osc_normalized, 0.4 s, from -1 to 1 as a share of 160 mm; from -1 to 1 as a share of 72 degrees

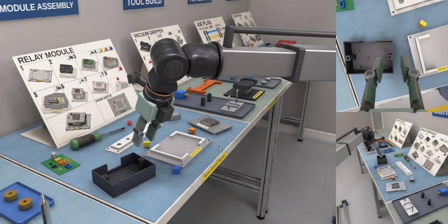R 628 -608 101, -9 -39 -92, -97 23 0, 33. Camera 1189 -180 446, -78 -50 -37, -53 85 -1

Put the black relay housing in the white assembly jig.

[0.005, 0.005, -0.054, 0.007, 0.004, -0.001, 0.32]
